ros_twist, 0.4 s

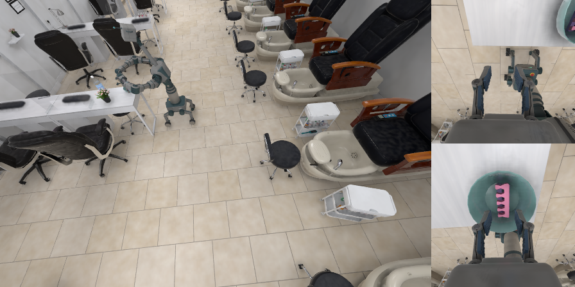R 579 66 846, 0 0 -100, 0 -100 0, 47. L 464 278 912, 0 -1 -100, 0 -100 1, 47. Base. Camera -679 2117 2299, 3 -53 -84, -100 6 -7

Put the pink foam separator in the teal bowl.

right_twist: {linear: {x: -0.128, y: -0.061, z: 0.131}, angular: {x: 0.00, y: 0.00, z: 0.00}}
right_gripper: {position: 0.047}
left_twist: {linear: {x: 0.000, y: 0.000, z: 0.000}, angular: {x: 0.00, y: 0.00, z: 0.00}}
left_gripper: {position: 0.047}
cmd_vel: {linear: {x: 0.000, y: 0.000}, angular: {z: 0.000}}
